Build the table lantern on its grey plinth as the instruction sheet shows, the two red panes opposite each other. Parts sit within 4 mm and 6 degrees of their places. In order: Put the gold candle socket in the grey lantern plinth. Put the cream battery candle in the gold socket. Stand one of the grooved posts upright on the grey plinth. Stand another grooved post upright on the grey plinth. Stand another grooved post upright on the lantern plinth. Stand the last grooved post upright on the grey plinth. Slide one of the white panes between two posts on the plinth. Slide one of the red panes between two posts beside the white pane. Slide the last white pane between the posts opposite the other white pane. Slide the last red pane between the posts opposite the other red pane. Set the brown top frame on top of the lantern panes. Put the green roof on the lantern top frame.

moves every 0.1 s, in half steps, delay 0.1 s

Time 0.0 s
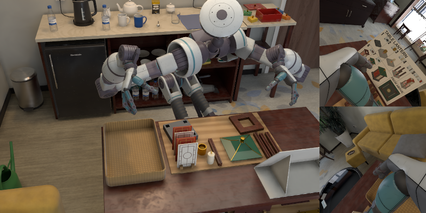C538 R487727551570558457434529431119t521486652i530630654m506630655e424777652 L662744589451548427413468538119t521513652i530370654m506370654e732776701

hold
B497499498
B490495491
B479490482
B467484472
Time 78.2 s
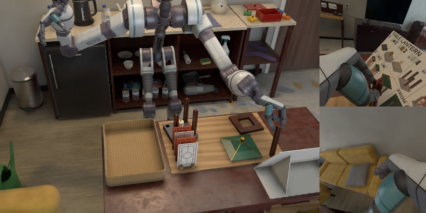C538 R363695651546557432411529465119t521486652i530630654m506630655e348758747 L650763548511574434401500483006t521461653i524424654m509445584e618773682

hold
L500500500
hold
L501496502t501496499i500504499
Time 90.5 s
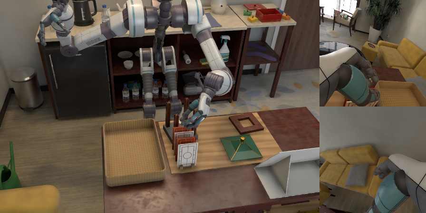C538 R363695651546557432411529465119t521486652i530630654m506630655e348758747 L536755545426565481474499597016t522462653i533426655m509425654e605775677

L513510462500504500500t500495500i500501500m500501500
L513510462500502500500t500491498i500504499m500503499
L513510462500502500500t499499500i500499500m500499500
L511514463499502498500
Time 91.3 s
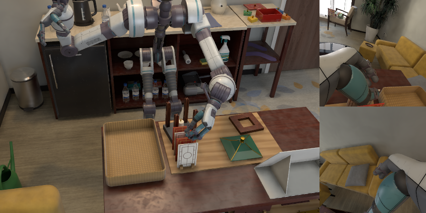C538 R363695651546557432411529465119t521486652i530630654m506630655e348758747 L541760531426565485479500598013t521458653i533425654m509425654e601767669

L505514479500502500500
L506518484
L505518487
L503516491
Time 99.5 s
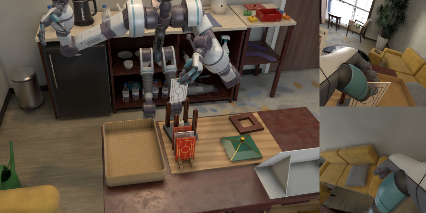C538 R363695651546557432411529465119t521486652i530630654m506630655e348758747 L532730600429562467460503591000t521450653i533432654m508432654e620782692

hold
L496518501501502497500t503481493i498510496m500509495
L493536500501502494500t502484494i498509497m500508496
L494556499501502494500t502486495i499508497m500507496
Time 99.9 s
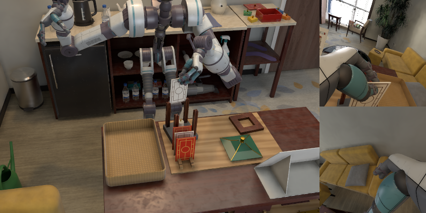C538 R363695651546557432411529465119t521486652i530630654m506630655e348758747 L532730600430563467460503592000t521450653i533432654m508432654e620782692

L497562499t502487496i499507498m500507497e508526536
L500570500t502488496i499506497m500506497
L500568500
L500570500t501489496i499505498
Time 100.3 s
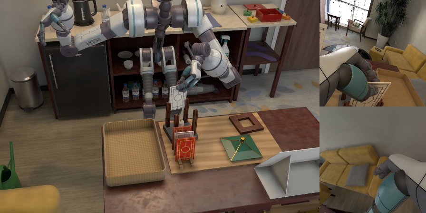C538 R363695651546557432411529465119t521486652i530630654m506630655e348758747 L531743600431565468461504592000t521451653i534432654m509432654e622787699

L500568500
L500568500m500505497
L500566500t501490497e504526541
L500560500
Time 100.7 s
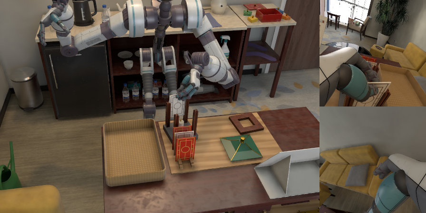C538 R363695651546557432411529465119t521486652i530630654m506630655e348758747 L531757600431565468461504592000t521451653i534432654m509432654e621794708

L500550500
L500534500m499505498
L500524500
L500512500
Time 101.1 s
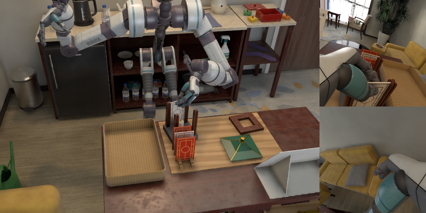C538 R363695651546557432411529465119t521486652i530630654m506630655e348758747 L531767600431565468461504592000t521451653i534432654m509432654e622798714

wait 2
Lt500495499i499503499m500503499
Lt499500500i500501500m500501500
L500500500t500501500i500499500m500499500
L500498500
L499496498t500500499i500499500m500499500
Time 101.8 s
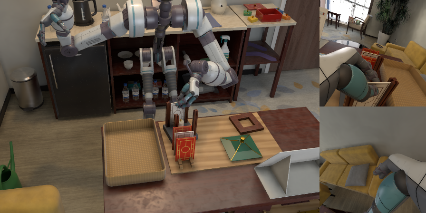C538 R363695651546557432411529465119t521486652i530630654m506630655e348758747 L531768600431564468461504592002t521453653i534431655m509431654e622799715

L499490498t500501500i500498500m500498500
L500468500501500497500t500505500i500495500m500495500
L501442497503502493500t500506500i500495500m500495500
L501422477506502481500i500497500m500497500e505434409
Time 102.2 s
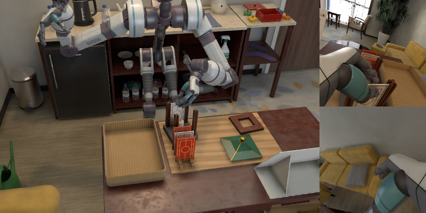C538 R363695651546557432411529465119t521486652i530630654m506630655e348758747 L531764600431565468461504592008t521455653i534427654m509427654e621798713

L500420454510504469500e502406380
L501432431513504462500
L503454423513506459500
L503472420513506459500
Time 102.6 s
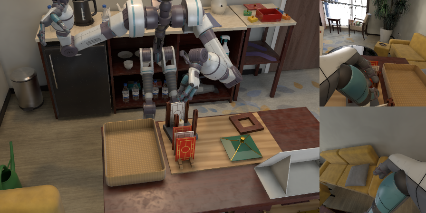C538 R363695651546558432411529465119t521486652i530630654m506630655e348758747 L532751590446580475464505593013t521459653i534426654m509425654e621782692

L505480423513504459500
L502486426513504459500
L502490426513504459500
L501494427512504460500e465414435
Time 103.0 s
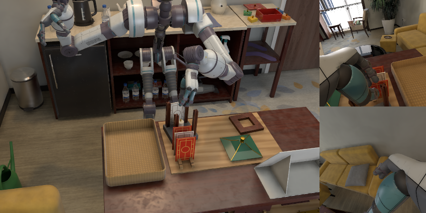C538 R363695651546558432411529465119t521486652i530630654m506630655e348758747 L534748575470594485470506595013t521459653i534425654m509425654e615764674

L501496427512504460500
L501500427512504460500
L499504428512506460500
L499510425512506460500
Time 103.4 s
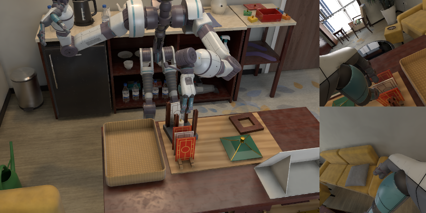C538 R363695651546558432411529465119t521486652i530630654m506630655e348758747 L535748561496600495474504597013t521459653i534425654m509425654e607747662

L501514424512506460500
L501522424512504460500
L501534424509504460500e424444467
L499550432510506462500
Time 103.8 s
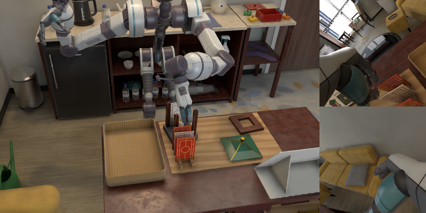C538 R363695651546558432411529465119t521486652i530630654m506630655e348758747 L537751546523597504479501598013t521459653i534425654m509425654e593733653

L500560444508506465500
L498566465507504471500
L498560482502504479500
L497540495502502489500
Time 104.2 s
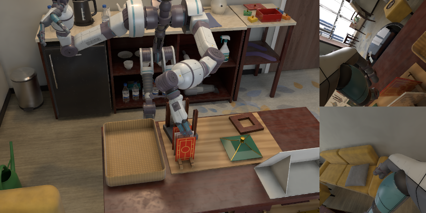C538 R363695651546558432411529465119t521486652i530630654m506630655e348758747 L538762537545589510481499598013t521459653i534425654m509425654e578727649

L500518500
hold
hold
hold
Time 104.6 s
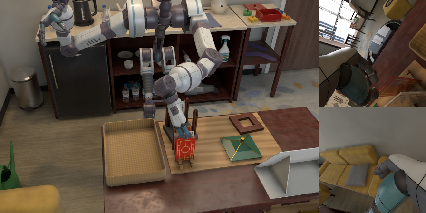C538 R363695651546557432411529465119t521486652i530630654m506630655e348758747 L538765536547588510482499598013t521459653i534425654m509425654e575729648

hold
hold
L499502498
hold
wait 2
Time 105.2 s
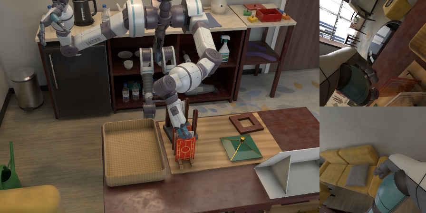C538 R363695651546557432411529465119t521486652i530630654m506630655e348758747 L538765536547588510482499598013t521459653i534425654m509425654e575729648

L502522499
L501544497500502500500
L501556497
L499544498
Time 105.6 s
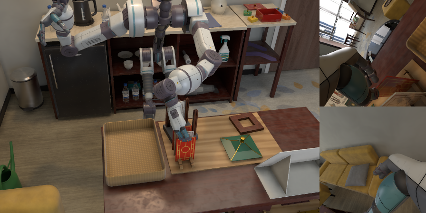C538 R363695651546557432411529465119t521486652i530630654m506630655e348758747 L538771536547588509483499599013t521459653i534425654m509425654e575731649

L500528500
hold
L500498500498500501500
Lt500499500i500501500m500501500
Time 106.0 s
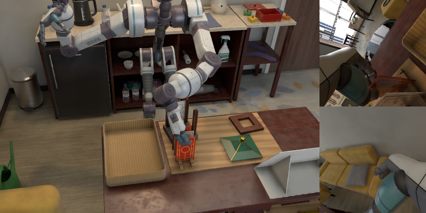C538 R363695651546557432411529465119t521486652i530630654m506630655e348758747 L538776536547588509483499599013t521459653i534425654m509425654e575734649

Lt500496500i500505500m500505500
hold
Lt500496500i500505500m500505500
Lt500496500i500505500m500505500
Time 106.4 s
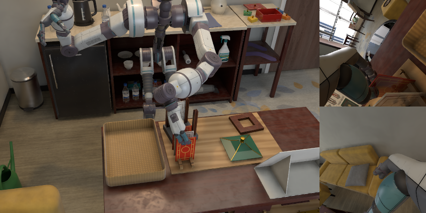C538 R363695651546557432411529465119t521486652i530630654m506630655e348758747 L538776536547588509483499599005t521455653i534430655m509430654e575735650

L500500500t500496500i500505500m500505500
L500498500t500501500i499501500m500501500
L500480500t501491497i498504498m499503498e502484496
L500462500t502481492i498508496m499507495e503476493
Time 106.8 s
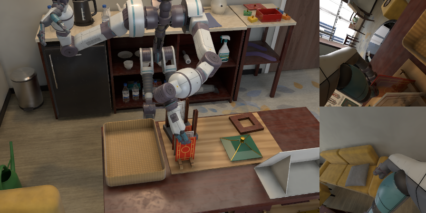C538 R363695651546557432411529465119t521486652i530630654m506630655e348758747 L538775536547588509483499599001t521454653i534433655m509433655e575734650

L500448500t503475490i498511495m499510494e503470493
L501456502
L500468500m499511495
Li497511496
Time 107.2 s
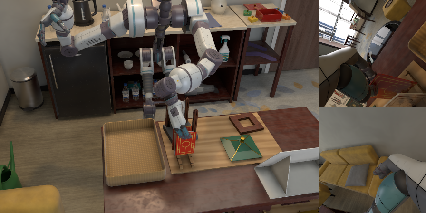C538 R363695651546557432411529465119t521486652i530630654m506630655e348758747 L538766536547588509483499599000t522451652i534434654m509433654e576730649

hold
hold
hold
L500478500500504500500
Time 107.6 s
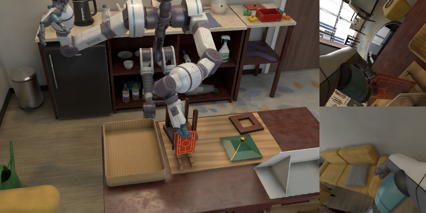C538 R363695651546557432411529465119t521486652i530630654m506630655e348758747 L538766536547588509483499599000t522451652i533434654m509434654e576729648

L501454502500510500500
L501428502501518502500
L501416504499524503500
L499398503499532503500e546458503
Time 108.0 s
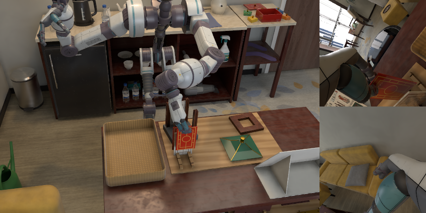C538 R363695651546557432411529465119t521486652i530630654m506630655e348758747 L538756536547588505491499600000t522451652i533434654m509434654e578726648

L501390504499536503500e548452503
L503386508501540504500e547454504
L504390512501540504500e547460509
L505396518501542504500e548464510
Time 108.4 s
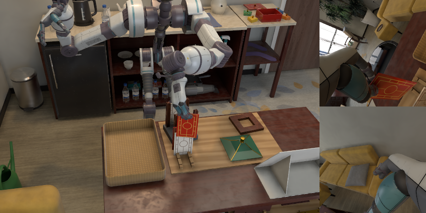C538 R363695651546557432411529465119t521486652i530630654m506630655e348758747 L538734536545589492517500599000t522451652i533434654m509434654e587718649

L507404527501542504500e550472512
L512410538501542504500e557476516
L514418551501542504500
L517432566501542504500
